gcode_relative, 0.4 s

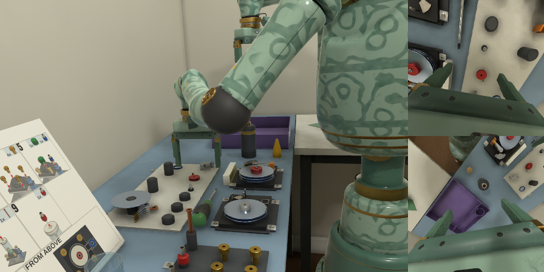R 434 -88 295, -1 2 -100, 15 99 2, 110. L 410 239 63, -1 0 -100, 90 43 -1, 103. Base. Camera -216 918 380, 64 -73 -25, -76 -64 -7

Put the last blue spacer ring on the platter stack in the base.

T2 G91 G1 X84.6 Y-36.3 Z0.3
